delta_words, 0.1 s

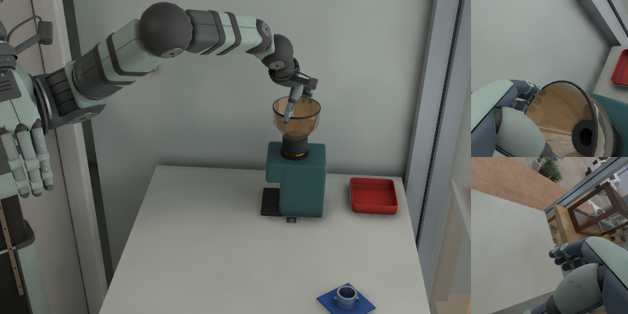R -251 409 643, 0 100 0, 54 0 -84, 81, tips 13 -10 103, 18 89 104, 3 90 105, -11 90 102. L 135 670 1272, 0 100 0, -49 0 -87, 81, tips 13 19 98, 18 -96 100, 3 -95 102, -11 -92 101. Base. Camera 932, 0 53 85, 100 1 0

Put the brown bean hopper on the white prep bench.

R right 0 L right 2 up 3 away 3 ccw 28t500490503i499509504m500505501r501504501 B500500500
